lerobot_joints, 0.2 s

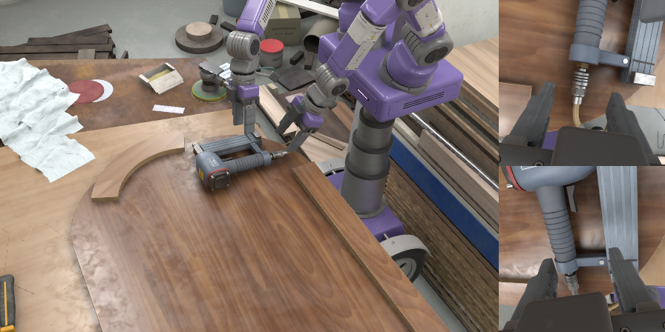R joints -19 60 6 73 -16 43 31, 553 101 130, 12 29 -95, 4 -96 -28, 58. L joints -3 30 -12 129 -6 -6 -3, 456 173 101, 44 -18 -88, -2 -98 19, 58. Torso joints 322. Camera 1121 1291 1234, -32 -65 -69, -90 43 1
{"right_j1.pos": -19.2, "right_j2.pos": 59.7, "right_j3.pos": 6.2, "right_j4.pos": 73.2, "right_j5.pos": -16.2, "right_j6.pos": 43.3, "right_j7.pos": 31.0, "right_grip.pos": 62, "left_j1.pos": -3.0, "left_j2.pos": 29.7, "left_j3.pos": -11.7, "left_j4.pos": 129.4, "left_j5.pos": -6.0, "left_j6.pos": -5.9, "left_j7.pos": -2.9, "left_grip.pos": 62, "t1.pos": 321.8}

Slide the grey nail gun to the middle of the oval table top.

{"right_j1.pos": -17.9, "right_j2.pos": 54.2, "right_j3.pos": 4.4, "right_j4.pos": 79.6, "right_j5.pos": -17.6, "right_j6.pos": 45.8, "right_j7.pos": 29.3, "right_grip.pos": 62, "left_j1.pos": -1.0, "left_j2.pos": 31.9, "left_j3.pos": -8.9, "left_j4.pos": 119.5, "left_j5.pos": -5.9, "left_j6.pos": 4.9, "left_j7.pos": -2.4, "left_grip.pos": 62, "t1.pos": 321.6}
